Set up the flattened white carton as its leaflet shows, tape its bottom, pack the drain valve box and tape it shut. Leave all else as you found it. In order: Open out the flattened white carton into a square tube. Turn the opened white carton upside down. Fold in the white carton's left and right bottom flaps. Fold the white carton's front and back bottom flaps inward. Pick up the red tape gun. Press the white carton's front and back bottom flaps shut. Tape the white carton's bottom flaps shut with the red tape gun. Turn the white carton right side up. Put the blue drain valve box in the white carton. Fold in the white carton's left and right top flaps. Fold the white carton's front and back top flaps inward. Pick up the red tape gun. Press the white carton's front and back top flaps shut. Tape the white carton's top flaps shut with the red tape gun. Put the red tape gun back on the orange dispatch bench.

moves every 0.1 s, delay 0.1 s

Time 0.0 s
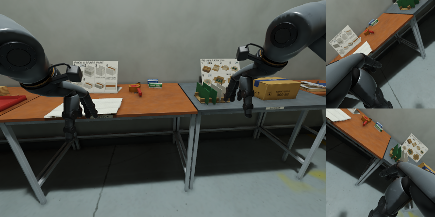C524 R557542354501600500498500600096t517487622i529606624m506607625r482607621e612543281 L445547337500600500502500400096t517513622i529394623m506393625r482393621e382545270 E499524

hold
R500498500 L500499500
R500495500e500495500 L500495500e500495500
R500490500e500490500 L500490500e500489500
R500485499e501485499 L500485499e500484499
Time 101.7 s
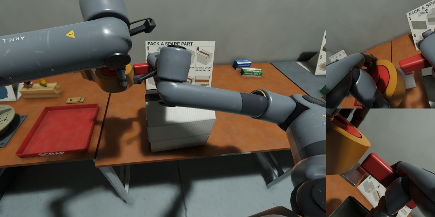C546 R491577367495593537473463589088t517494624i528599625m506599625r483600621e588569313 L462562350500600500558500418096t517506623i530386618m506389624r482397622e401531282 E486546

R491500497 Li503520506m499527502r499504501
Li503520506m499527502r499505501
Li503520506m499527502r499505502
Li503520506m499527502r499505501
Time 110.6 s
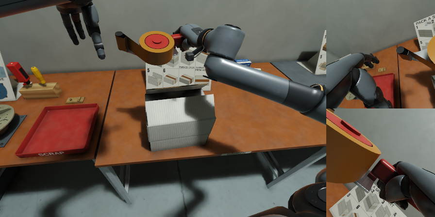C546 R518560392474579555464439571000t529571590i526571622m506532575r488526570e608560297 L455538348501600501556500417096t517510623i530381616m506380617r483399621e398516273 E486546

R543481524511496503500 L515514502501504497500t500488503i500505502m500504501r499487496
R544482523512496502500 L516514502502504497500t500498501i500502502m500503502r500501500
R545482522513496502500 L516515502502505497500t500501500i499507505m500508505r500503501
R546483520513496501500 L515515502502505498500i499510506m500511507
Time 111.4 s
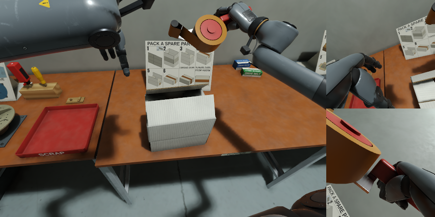C546 R557545412465550579457416534000t529571590i526571622m506532575r488526570e616559286 L469552351509599506544501410093t517506624i529398624m506397624r483399621e399521277 E486546

R541490508516498495500 L515514502501504497500t500503499m500502500r500501500e502514508
R537493504515498495500 L515514502502504497500
R534496500515498494500 L515514502502505497500
R530497496515498494500 L514514502502505497500
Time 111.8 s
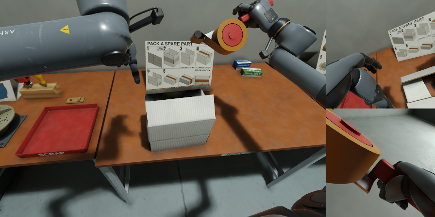C546 R575541415465531589449415509000t529571590i526571622m506532575r488526570e615563286 L476559352513599507538502407092t517507623i529399624m506399624r483400621e400527280 E486546

R527498493515499493500 L515514502502504497500
R523501490515499492500 L515514502502504497500
R520503488514498492500 L515514502502504497500
R517505485514498491500 L515514502502505497500
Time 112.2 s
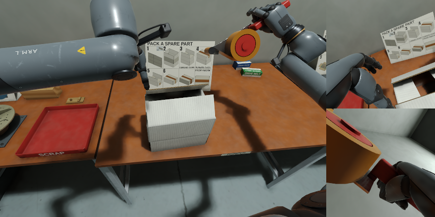C546 R587540413466512593439422487000t529571590i526571622m506532575r488526570e614566287 L483565354518598509532503405092t517507623i529399624m506399624r483400621e402531283 E486546

R514507481514498491500 L515514502502505498500
R511508478513498491500 L514514502502504498500
R508510475513498490500 L515514502502504497500
R506512472513497489500 L515514502502504497500
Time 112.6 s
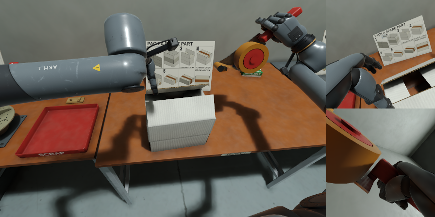C546 R593543404463496593429437469000t529571590i526571622m506532575r488526570e615569284 L490571355521597510525504403092t517507623i529399624m506399624r483400621e404535286 E486546

R503514469513497489500 L515514502502505497500
R501517466512497489500 L514514502502505497500
R500518466511496489500 L514513501502504497500e503507503
R499510478507497493500 L508507501501502498500
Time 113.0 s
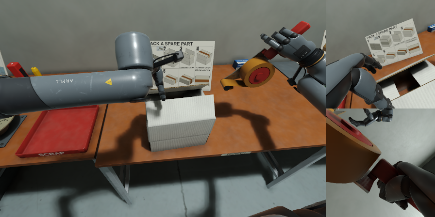C546 R595551390458483589421458455000t529571589i526571622m506532575r488526570e618572275 L496578357526596511518506402091t517507623i529399624m506399624r483400621e406540288 E486546

R498502493 L502502500
hold
hold
hold
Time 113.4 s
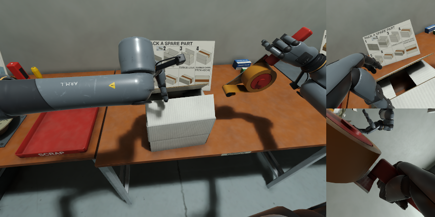C546 R594552387456481588421463452000t529571589i526571622m506532575r488526570e619573272 L498579357527596511517506402091t517507623i529399624m506399624r483400621e407541288 E486546

hold
hold
R499499498 L499499499
L498499499
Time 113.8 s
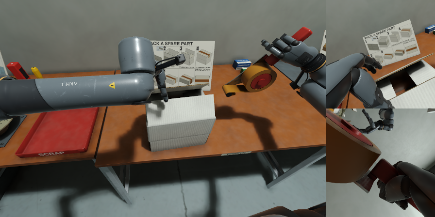C546 R594552387456481588421463452000t529571589i526571622m506532575r488526570e619573272 L498579357527596511517506402091t517507623i529399624m506399624r483400621e406541288 E486546

R499498499499500500500
hold
hold
R496506500498498501500 L500509500
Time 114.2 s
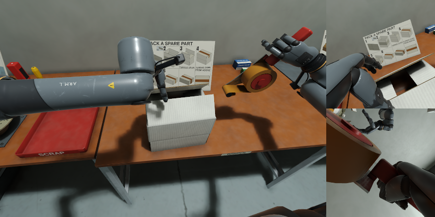C546 R594552386456481588421463452000t529571589i526571622m506532575r488526570e619573272 L498579357527596511517506402091t517507623i529399624m506399624r483400621e406541288 E486546

R493513501497496502500 L500519501
R493516502497496502500 L500525501
R493516502497496502500 L500525501
R494516500497497502500 L500525499
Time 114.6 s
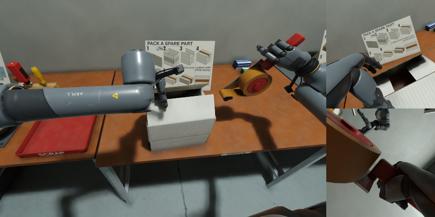C546 R592558387452483586424459449000t529571589i526571622m506532575r488526570e618575274 L498587358527596511517506402091t517507623i529399624m506399624r483400621e406545288 E486546

R495516499498498503500 L500525498e501511501
R495517499498499503500 L500524498e502510501
R495517500498499503500 L500525499r500501500e501511500
R496518501498499503500 L499524500
